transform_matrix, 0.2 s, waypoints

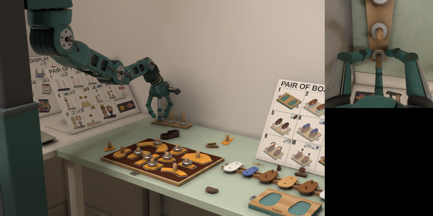R 701 100 797, -1 0 -100, -95 32 1, 39, tips 0 -29 152, 23 14 151, -23 13 152. Base. Camera -736 -1102 1349, 74 61 -27, 63 -77 -1
matrix: -0.318 -0.948 -0.006 0.701 -0.948 0.318 0.001 0.100 0.001 0.006 -1.000 0.797; gripper: 0.039; thumb: 0.000 -0.029 0.152; index: 0.023 0.014 0.151; middle: -0.023 0.013 0.152
base: 0.000 0.000 0.000

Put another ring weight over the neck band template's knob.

matrix: -0.319 -0.948 -0.002 0.701 -0.948 0.319 -0.005 0.101 0.005 0.000 -1.000 0.787; gripper: 0.043; thumb: 0.000 -0.030 0.152; index: 0.026 0.015 0.152; middle: -0.026 0.015 0.153
base: -0.001 0.000 0.000
